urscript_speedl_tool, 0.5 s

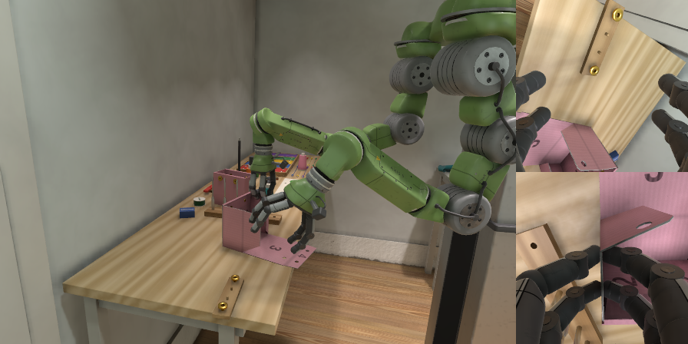R 25 360 1069, 1 100 -1, -52 0 -86, 0, tips 18 -6 145, 18 5 146, -18 5 145, -18 -6 145. L 46 325 699, -57 82 8, -81 -54 -22, 97, tips 19 57 147, 18 -57 147, -18 -57 147, -18 57 147. Base. Camera 487, 1 25 97, 100 -2 0

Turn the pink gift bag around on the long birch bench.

speedl(in_tool([-0.037, 0.040, 0.004, 0.01, -0.01, -0.68]), a=5) # right
rq_move(255) # right
set_thumb([0.000, 0.000, 0.000]) # right
set_index([0.000, 0.000, 0.000]) # right
set_middle([0.000, 0.000, 0.000]) # right
set_ring([0.000, 0.000, 0.000]) # right
speedl(in_tool([0.000, 0.000, 0.000, 0.00, 0.00, 0.00]), a=5) # left
rq_move(57) # left
set_thumb([0.000, 0.000, 0.000]) # left
set_index([0.000, 0.000, 0.000]) # left
set_middle([0.000, 0.000, 0.000]) # left
set_ring([0.000, 0.000, 0.000]) # left
set_base([0.000, 0.000, 0.000])
